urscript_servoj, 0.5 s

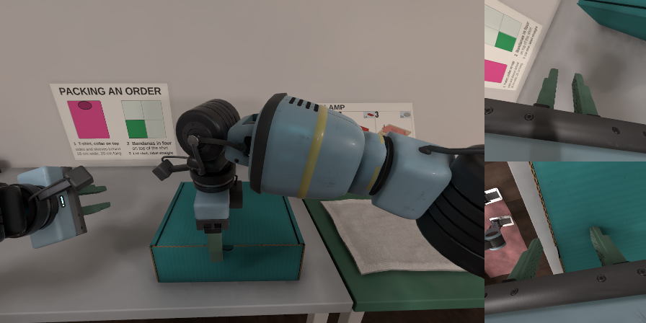R joints 139 2 -88 72 -83 95 -22, 559 45 104, 8 0 -100, 100 3 8, 70. L joints 151 66 -108 125 42 -56 2, 614 282 150, 89 -8 -46, -46 -29 -84, 22. Torso joints 257. Base. Head 0 24. Camera 251 0 391, 91 0 -41, 0 -100 0
servoj([2.4292, 0.0358, -1.5300, 1.2558, -1.4469, 1.6540, -0.3756]) # right
rq_move(93) # right
servoj([2.6307, 1.1458, -1.8920, 2.1881, 0.7365, -0.9810, 0.0429]) # left
rq_move(203) # left
set_torso([0.257])
set_base([0.000, 0.000, 0.0000])
set_head([0.0002, 0.4193])

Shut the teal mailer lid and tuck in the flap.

servoj([2.4313, 0.0356, -1.5286, 1.2551, -1.4455, 1.6559, -0.3756]) # right
servoj([2.6336, 1.1485, -1.9017, 2.1497, 0.6982, -0.9808, -0.2060]) # left
rq_move(194) # left
set_torso([0.256])
